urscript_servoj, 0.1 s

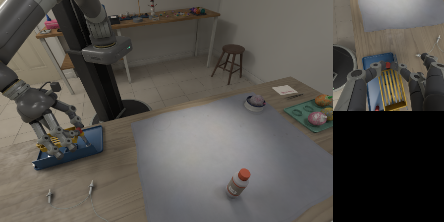R joints 50 49 -42 83 34 93 -72, 335 -571 872, 47 16 -87, 42 -91 6, 9, tips 0 -19 175, 30 94 176, 0 14 177, -30 95 176. Torso joints 655. Base. Camera 770 -785 1273, -27 68 -68, 94 35 -3
servoj([0.8753, 0.8540, -0.7294, 1.4514, 0.5941, 1.6203, -1.2621])
rq_move(240)
set_thumb([0.000, -0.019, 0.175])
set_index([0.030, 0.094, 0.176])
set_middle([0.000, 0.014, 0.177])
set_ring([-0.030, 0.095, 0.176])
set_torso([0.655])
set_base([0.000, 0.000, 0.0000])

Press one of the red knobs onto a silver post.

servoj([0.8761, 0.8539, -0.7290, 1.4511, 0.5938, 1.6217, -1.2627])
rq_move(254)
set_thumb([0.000, -0.008, 0.171])
set_index([0.030, 0.092, 0.177])
set_middle([0.000, -0.006, 0.168])
set_ring([-0.030, 0.092, 0.178])
set_base([0.000, 0.000, 0.0002])
